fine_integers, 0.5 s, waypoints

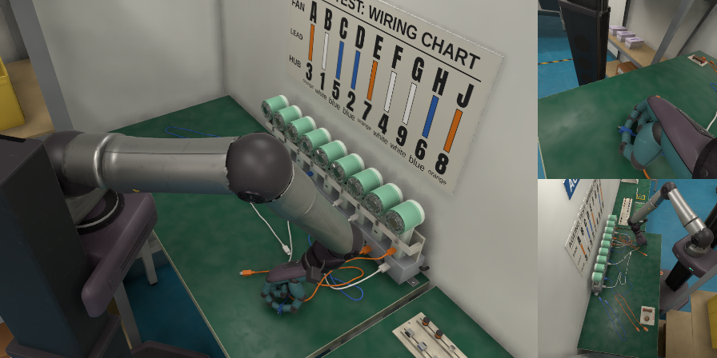R 120 -366 1, -35 1 -94, 18 98 -6, 0, tips 17 34 107, 19 52 110, 6 45 62, -10 43 56, -22 42 50. Base. Camera -459 -472 901, 73 17 -66, 24 -97 1
11996,-36552,91,-2724,-27688,404,0,1694,3387,10722,1921,5172,10951,645,4474,6234,-1001,4344,5553,-2194,4183,5041,0,0,0

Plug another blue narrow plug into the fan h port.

11988,-36566,-83,-2732,-27716,406,1818,1618,1834,10630,1721,7405,10783,645,4374,6734,-1001,4144,5953,-2194,3983,5441,-7,8,-1
